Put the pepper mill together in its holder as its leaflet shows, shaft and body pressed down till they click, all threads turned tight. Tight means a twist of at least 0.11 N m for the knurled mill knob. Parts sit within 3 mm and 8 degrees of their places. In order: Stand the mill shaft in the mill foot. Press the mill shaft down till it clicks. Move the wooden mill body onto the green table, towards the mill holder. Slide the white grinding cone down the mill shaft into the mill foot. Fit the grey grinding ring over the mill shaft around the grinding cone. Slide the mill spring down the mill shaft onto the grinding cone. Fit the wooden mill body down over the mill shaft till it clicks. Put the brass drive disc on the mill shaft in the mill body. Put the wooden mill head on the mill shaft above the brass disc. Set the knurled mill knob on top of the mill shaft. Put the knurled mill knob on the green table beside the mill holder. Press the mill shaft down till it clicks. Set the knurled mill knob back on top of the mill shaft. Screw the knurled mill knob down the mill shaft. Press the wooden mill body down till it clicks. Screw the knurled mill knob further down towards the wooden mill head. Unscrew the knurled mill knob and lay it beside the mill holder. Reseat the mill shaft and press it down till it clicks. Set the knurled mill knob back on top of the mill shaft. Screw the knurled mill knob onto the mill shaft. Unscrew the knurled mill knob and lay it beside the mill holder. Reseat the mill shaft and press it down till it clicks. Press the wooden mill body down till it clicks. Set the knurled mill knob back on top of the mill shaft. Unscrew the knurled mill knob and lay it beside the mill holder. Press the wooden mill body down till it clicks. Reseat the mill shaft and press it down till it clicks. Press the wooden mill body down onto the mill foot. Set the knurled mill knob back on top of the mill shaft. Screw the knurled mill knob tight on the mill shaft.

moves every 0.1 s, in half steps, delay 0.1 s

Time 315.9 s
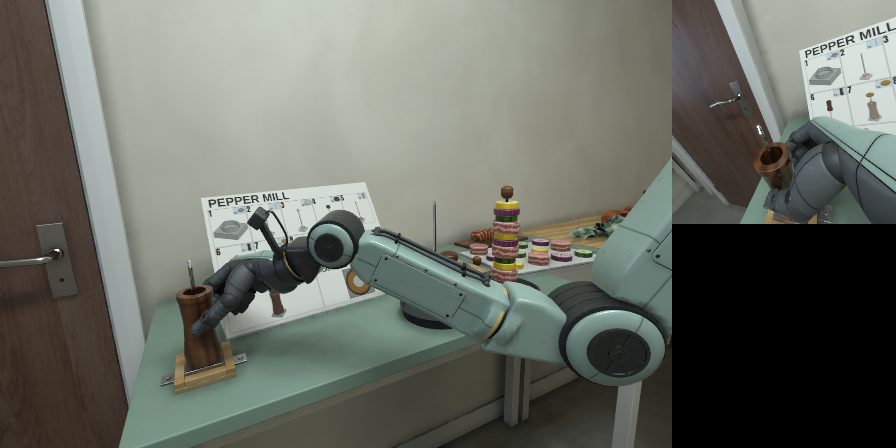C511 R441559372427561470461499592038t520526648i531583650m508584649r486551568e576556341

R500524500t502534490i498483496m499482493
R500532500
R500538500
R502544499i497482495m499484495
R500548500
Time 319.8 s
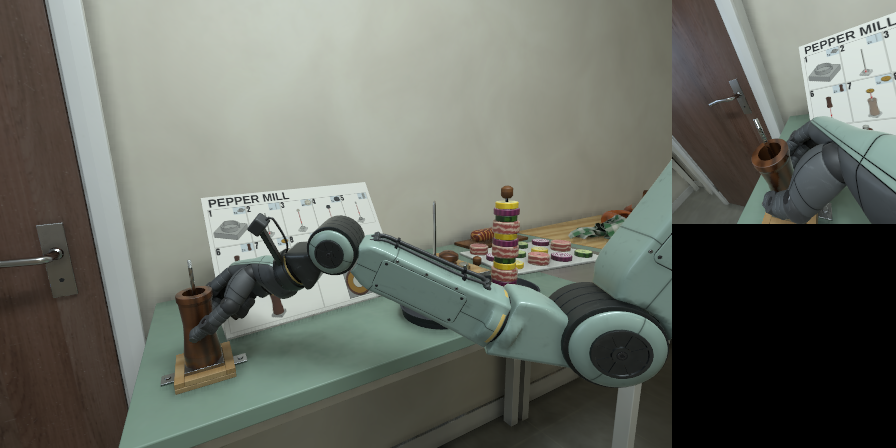C511 R441561372427562470461499592054t523519649i530591650m507593650r487550571e576557341

Rt497491500i501511500m501510500r500498508
Rm500506500
Rr500500503
hold
R503500503r500500501
R518498508
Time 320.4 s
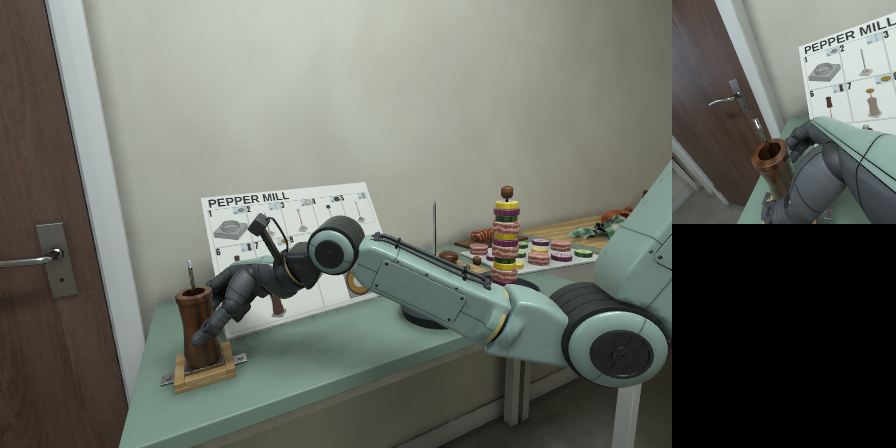C511 R441561372427562470461499592074t520510649i531602650m508603650r487548579e576557341

R536494514
R545482519
R547472521
R541468517
R532466512
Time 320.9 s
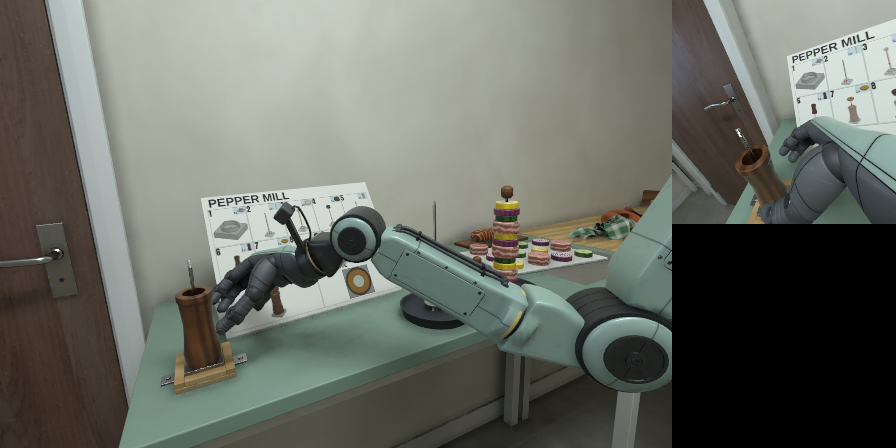C511 R451557376427562470461499592074t520510649i531602650m508603650r487548579e582559342

R521472509
R514482507
R505490503
R501496502
hold
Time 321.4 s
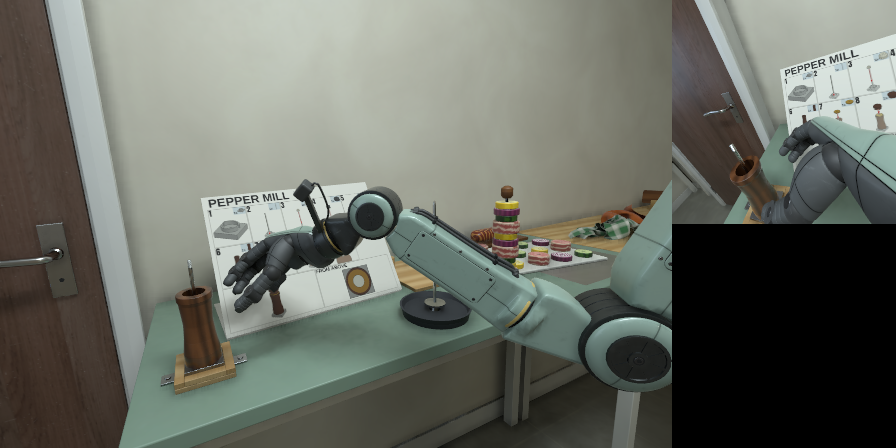C511 R456551378427561470461499592074t520510649i531602650m508603650r487548579e584560343

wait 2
Rt500497501i499504501m500494498
Rt499491501i495511501m499475488
Rt500483500i493514501m499458467
Rt500482498i493517498m500460450
Rt500487498i493512497m503476459
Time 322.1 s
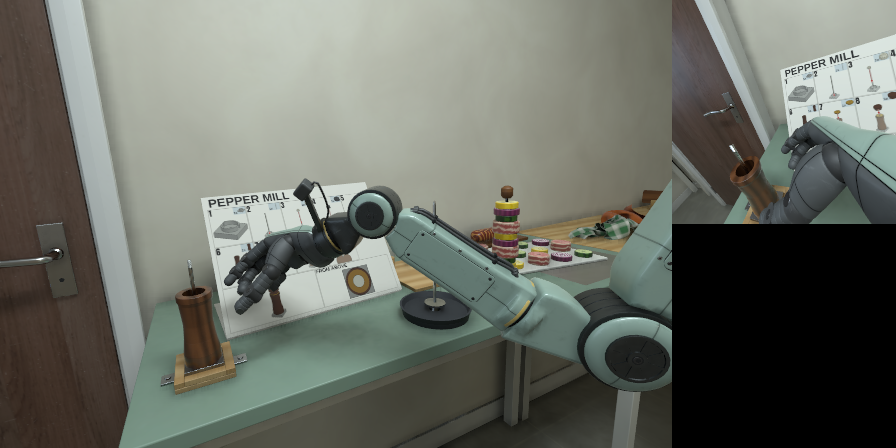C511 R456551379427562470461499592076t519497649i525616651m504567627r487548579e584560343

Rm502492475
Rm500498490
Rm500499494
hold
hold
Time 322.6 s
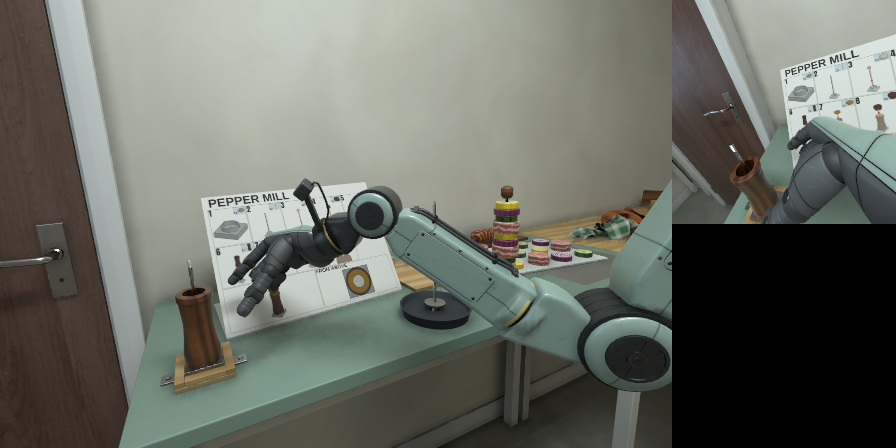C511 R456551378427562470461499592083t519487648i520625648m508552590r487548579e584560343

R513492515500502497500t501501501i500493502
R529482533502504496500t501505501i500490502
R544470549500508494500t500508501i500488501
R558464558502512493500t500511501i500489500
R568460561502516493500t500510501i500490500
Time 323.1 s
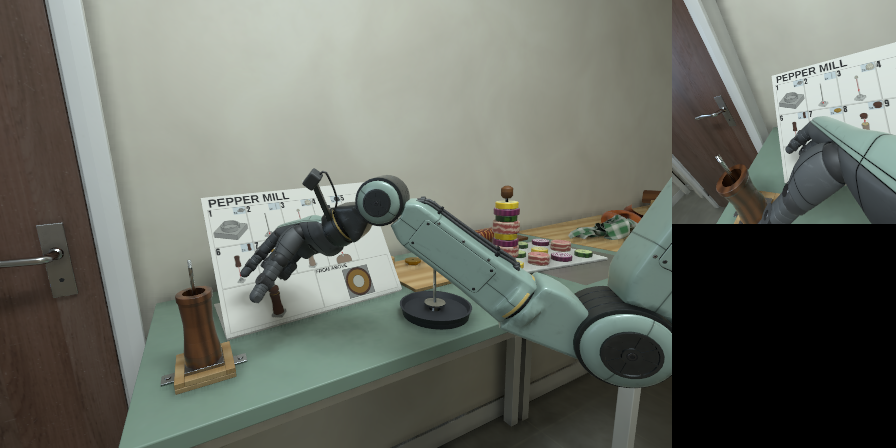C511 R462547385428564473465500594073t520491648i520615650m508552590r487548579e584560345

R573460558501520492500t500507499i500490500
R578460557502524493500t500505499i500489500
R579460556500528494500t500507499i500496500
R581460552499530496500t500509500i500496500
R583458550500530497500t500511500i500497500
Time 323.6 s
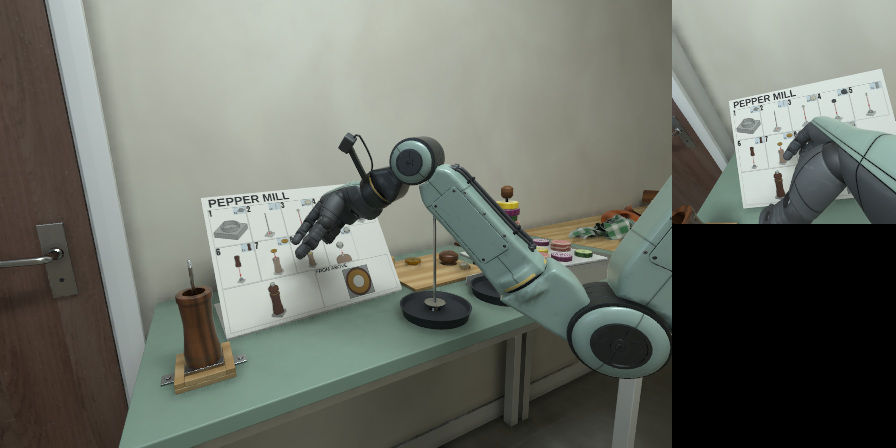C511 R485535404427568491488500599051t520506649i520600650m508552590r487548579e587560349

R585462551500532494500t500502500i500494500
R585466551500532494500t500513499i501483498m500500497r500501497
R584472555499532496500t499500500i499500500m500501500r500500501
R580478560499530496500t500502500i500502500m500500501r500500501
R580486566499528493500i499509501
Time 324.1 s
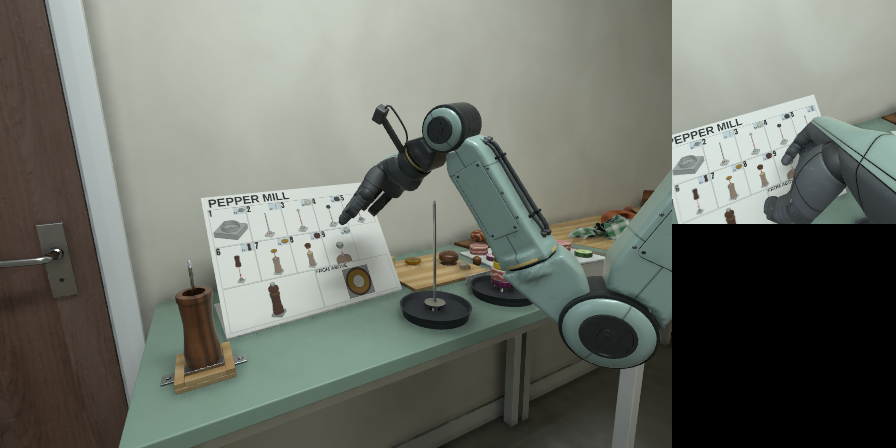C511 R507526418429570510514501599033t519518649i520587649m508552588r487549578e587559353

R578494570499526493500
R577502574499524493500
R572510575498522491500
R568518576498518491500
R566524578498518491500
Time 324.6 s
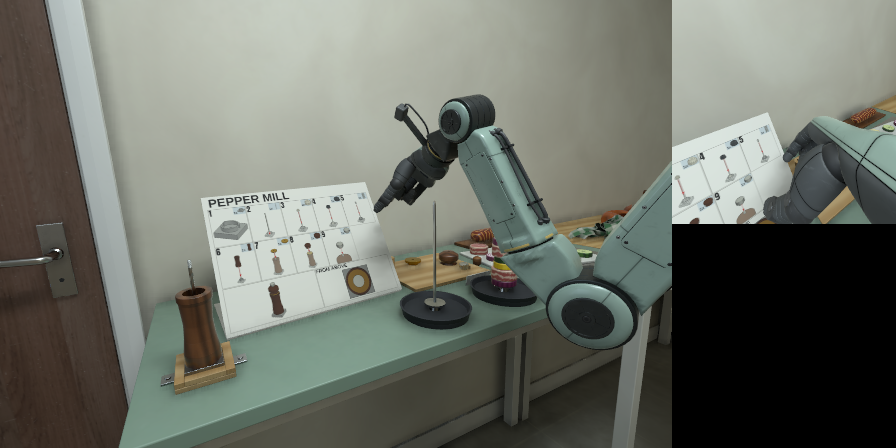C511 R530526440439575525538501592040t520516649i519596650m508552590r487548580e591557362

R563532577495518491500
R558538577495518491500
R555548574497520490500
R554558569495522488500
R546568563492524488500
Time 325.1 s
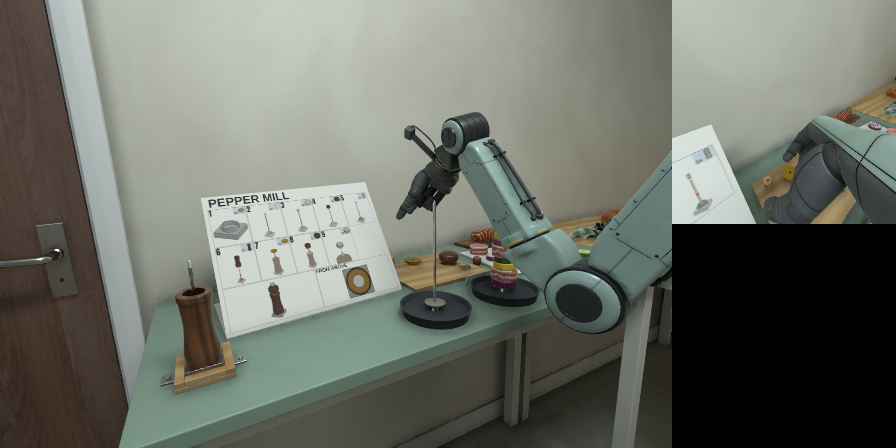C511 R546536459449580530552501586040t520516649i519596650m508552590r487548580e595557367

R540574556492526488500
R531578545492526488500
R523578536492524488500
R515570524494520490500
R509558516495518491500
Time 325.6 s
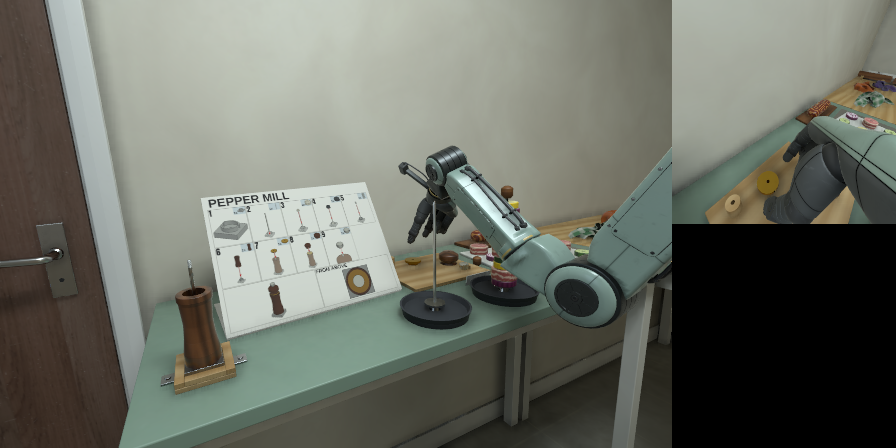C511 R558559475466588532571501570040t520516649i519596650m508552590r487548580e596556370

R503542510496514493500
R502526506498508494500
R501514502
hold
hold
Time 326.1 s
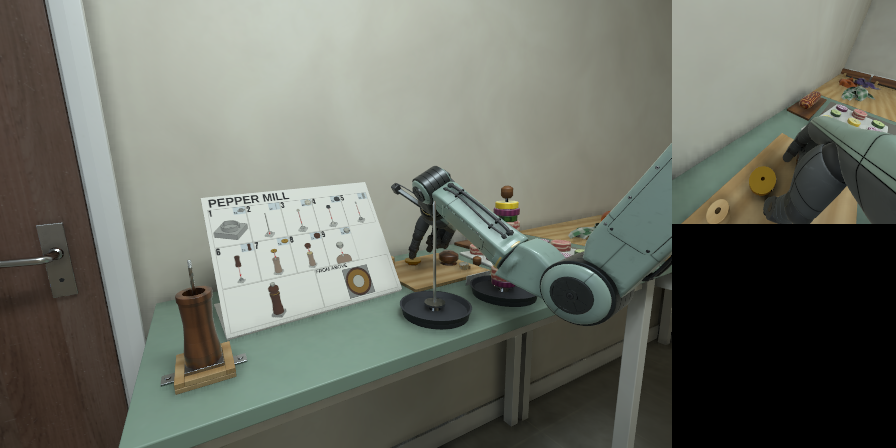C511 R559567477473591533577500564040t520516649i519596650m508552590r487548580e595555370

hold
hold
R490506513
R480514525
R478524527
R483528520
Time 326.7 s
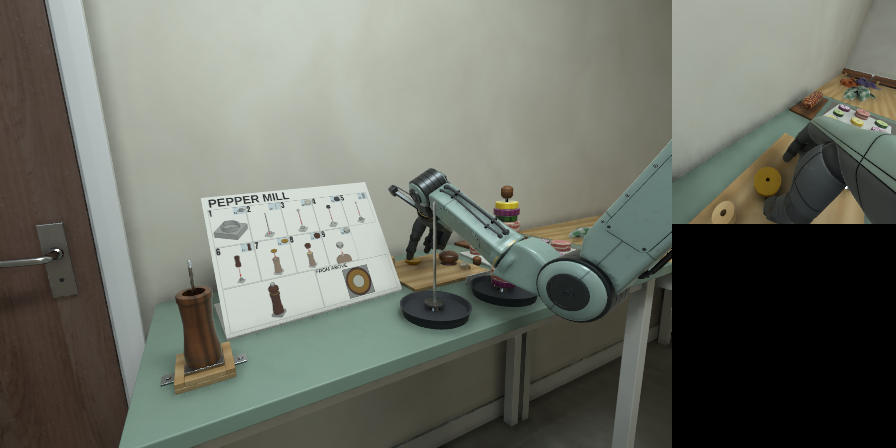C511 R556569480473591533577500564040t520516649i519596650m508552590r487548580e593553373

R491524511
R498518504
R500510500
hold
R500502500
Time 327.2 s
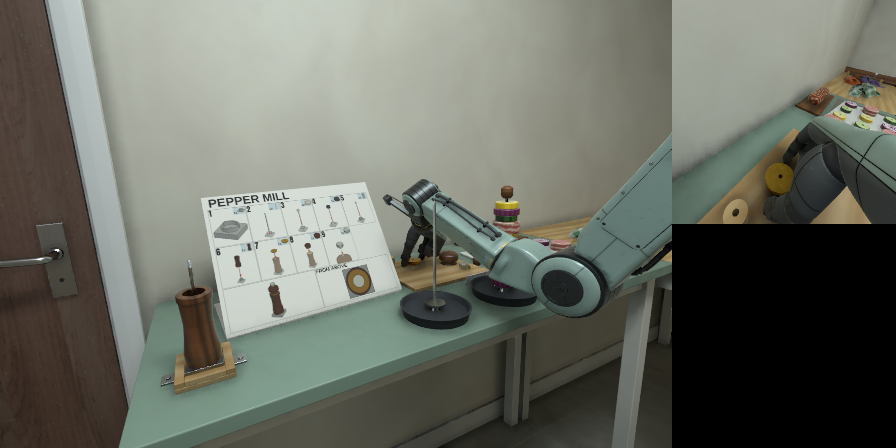C511 R554574483473591533577500564040t520515649i519596650m508552590r487548580e593553373

hold
Rt499504500i500498500
Rt499507500i500495500
hold
Ri500494500
Rt499504500i500494500
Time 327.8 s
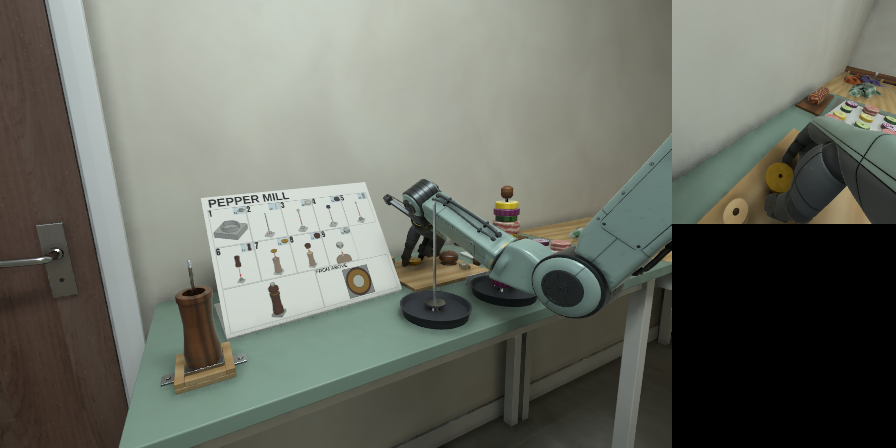C511 R554574483473591533577500564033t520520649i519591650m508552590r487548580e593553373

Rt499504500i500494500
Ri500494500
Rt499505500i500499500
Rt499505500
Rt500502499i501496499
Rt500505499i501491499m500500499r500500499
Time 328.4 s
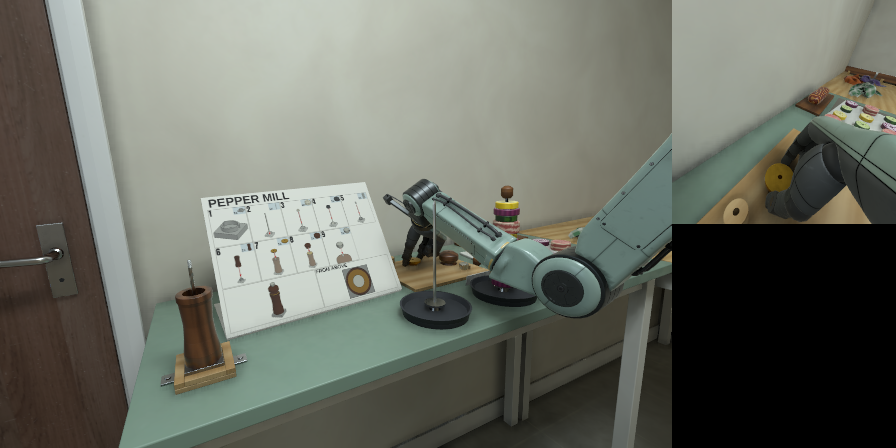C511 R554574483473591533577500564027t520523649i520586650m508552590r487548580e593553373

Rt500509498i501488498m500499496r500500496
R500498500t500512498i501488498
R500484500i501490498m500500496r500500496
R500464503500502500500t500512498m500500496r500500497
R499444511i502489498m500500496r500500497
R498432520499502498500m500500496r500500497
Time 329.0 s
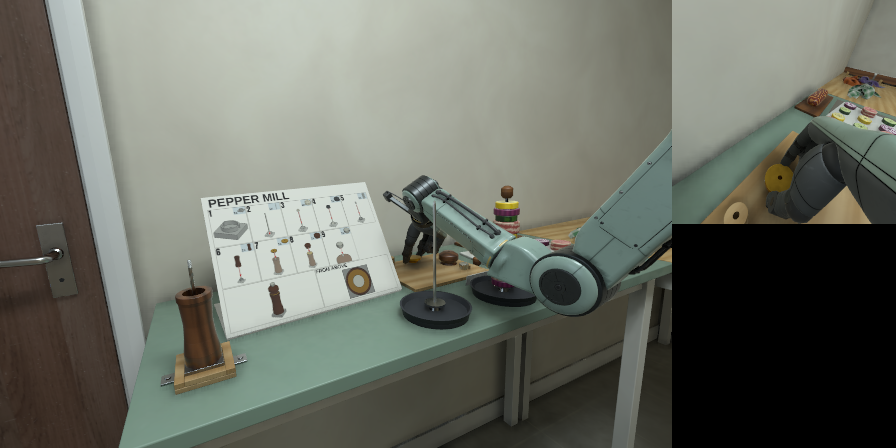C511 R554569483473591533577500563026t520523649i520584650m508552584r487548574e591551376

R496418535496504498500m500500496r500501497
R495406549495506497500
R494394558495508497500i501489498m500500497r500501497
R490386559496508495500
R478382551496504495500t501511499m500501498r500501497
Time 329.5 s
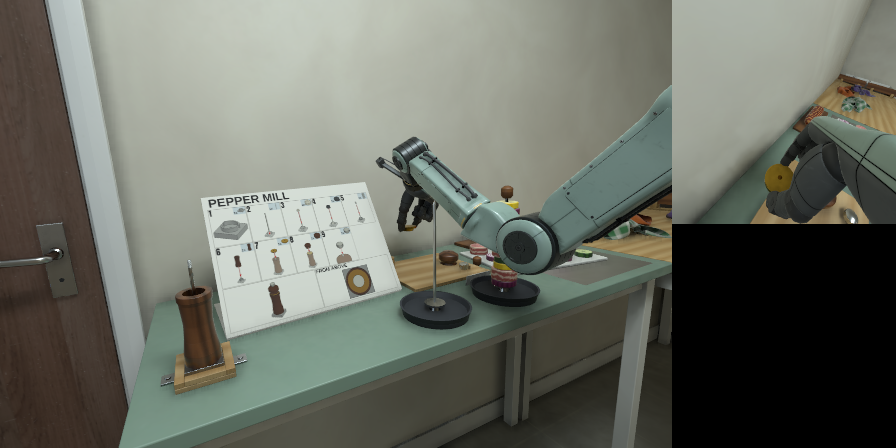C511 R553544495477592531581500559026t520523649i520584650m508552578r487550570e581533395

R464384538
R442392518499494498500
R422402498499488498500m500502499r500501499
R407414480499482498500
R399428465500478500500
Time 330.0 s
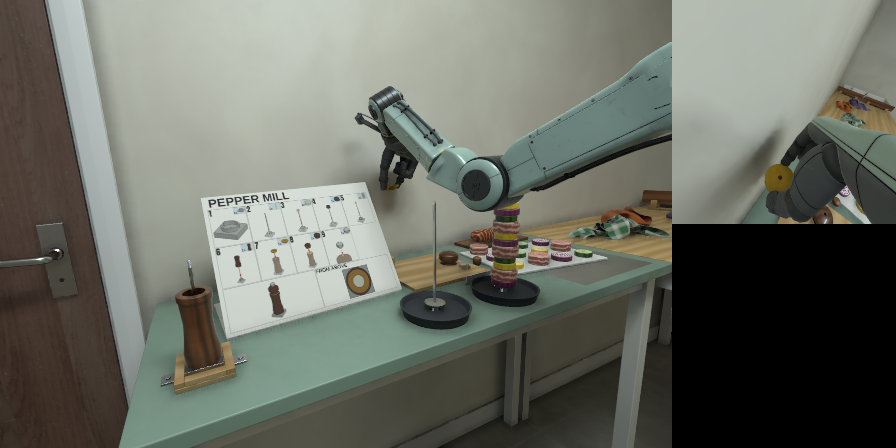C511 R541517502478594527579500562026t520523649i520584650m508553577r486551568e571513404

R396440455501476502500
R393450449500474503500
R392458445500474503500
R392462442503474503500
R394466438503472503500
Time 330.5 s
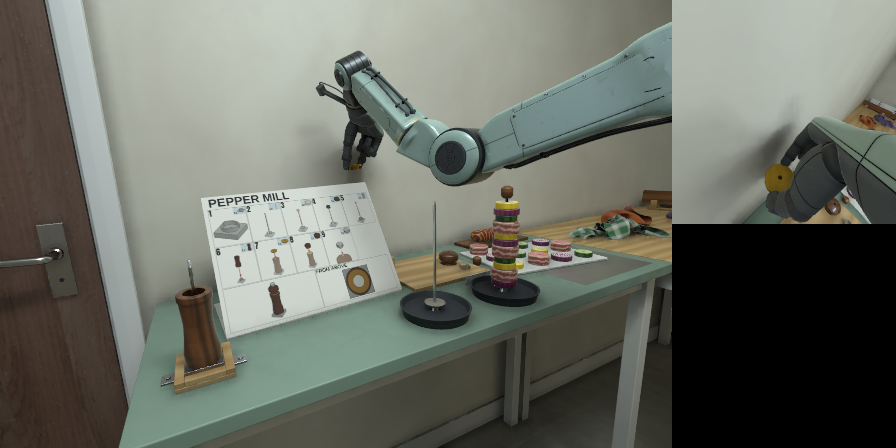C511 R508500487472594521561500580027t520523649i520584650m508554576r486551567e554500398

R397470435501470504500
R399472431501470504500
R402474426500470503500
R405476420501468502500
R409478415501466504500t502512498
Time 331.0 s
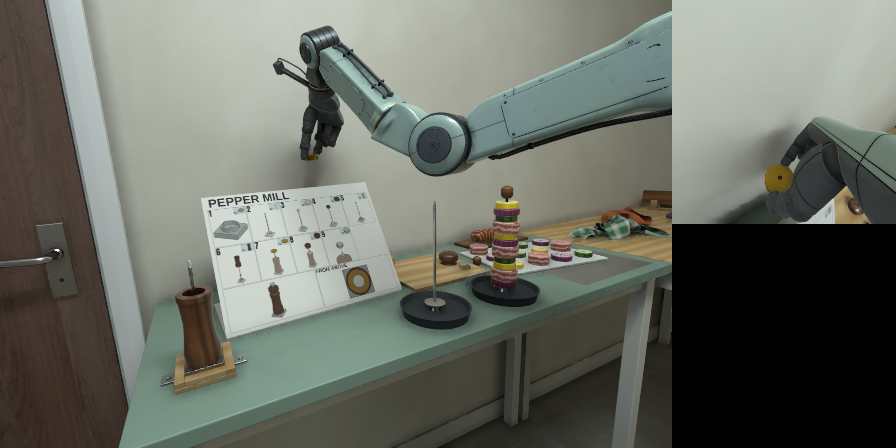C511 R482493470466593514538501592027t520523649i520584650m508554576r486551567e545496390

R418484407501466504500
R427492399501464504500
R436500391500462503500
R448506387500462503500
R461514383498462504500
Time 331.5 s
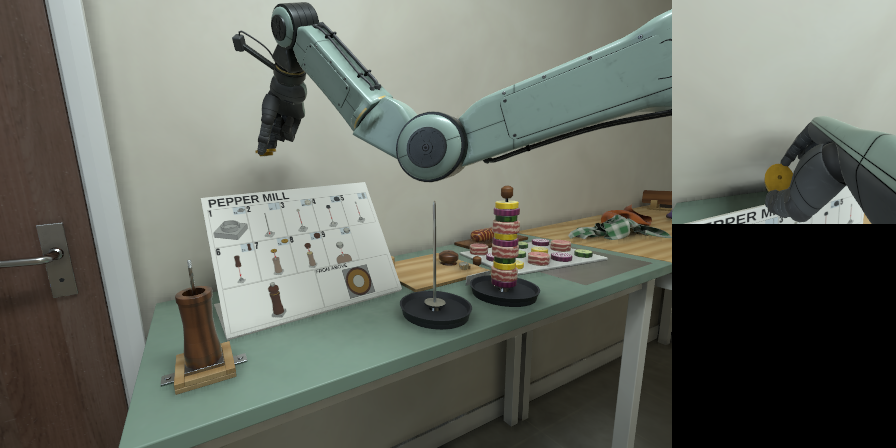C511 R459490442461592502505500600027t521524649i520584650m508554576r486551567e538498378

R468520380497460503500
R471528383498462501500
R471536383498464501500
R472546384497468503500t500511498
R473554389497470503500
